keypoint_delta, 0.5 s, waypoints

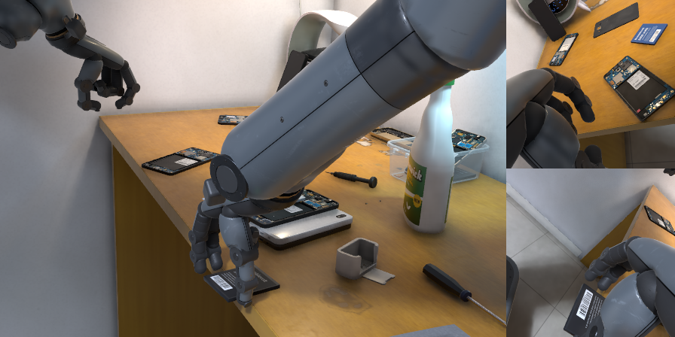R -18 360 666, 0 100 1, -52 -1 86, 69, tips 17 4 123, 27 89 125, 6 89 124, -13 40 66. L -241 276 1089, 0 100 0, -66 0 -75, 14, tips 17 -25 108, 26 -68 109, 6 -44 75, -13 -41 67. Base. Camera 377, 1 32 95, 100 -4 0

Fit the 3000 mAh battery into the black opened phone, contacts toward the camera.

R499508501505499496500500503t500500500i500500500m500500500r500500499 L500500500t499501500m500500500r500500499
